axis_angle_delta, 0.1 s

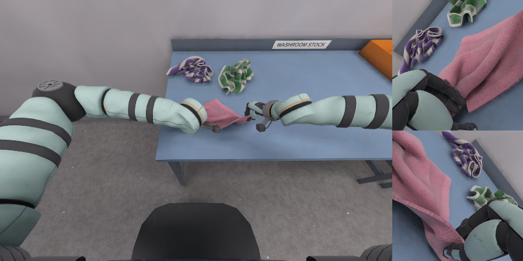R 508 -212 842, 8 3 -100, 94 32 8, 0, tips 12 32 105, 18 41 105, 3 43 105. L 483 -4 835, 0 0 -100, -100 8 0, 25, tips 13 -21 104, 18 -58 105, 3 -57 105. Base. Head 0 46. Camera 183 -2 1274, 52 0 -85, 0 -100 0

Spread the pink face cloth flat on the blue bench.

right position: 0.0 0.3 -0.4; rotation: 0.03 0.99 -0.16 0.1; thumb: 0.7 4.0 -2.5; index: -0.4 -2.6 -1.7; middle: 0.1 -1.4 -0.8
left position: 0.0 -0.1 1.2; rotation: 0.01 0.01 -1.00 6.5; gripper: 2.5; thumb: 0.0 0.0 0.1; index: 0.0 0.0 0.0; middle: 0.0 -0.1 0.0
